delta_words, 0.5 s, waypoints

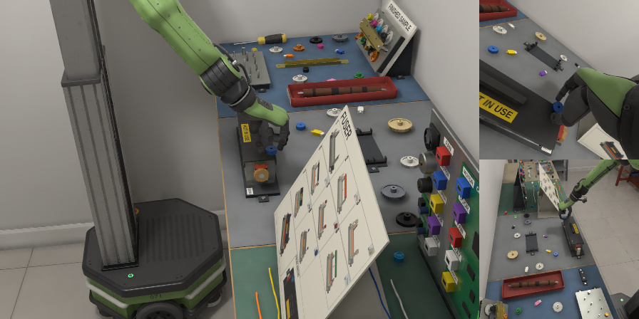R 30 745 1234, 0 100 1, 100 0 8, 16, tips 13 25 124, 18 67 125, 7 44 70, -10 41 62. Base. Camera 843, -3 53 85, 100 6 0

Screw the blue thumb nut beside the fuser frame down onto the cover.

R right 0 tipaway 0 close 16t496519499i507480497m500500499r500500500 B500500500
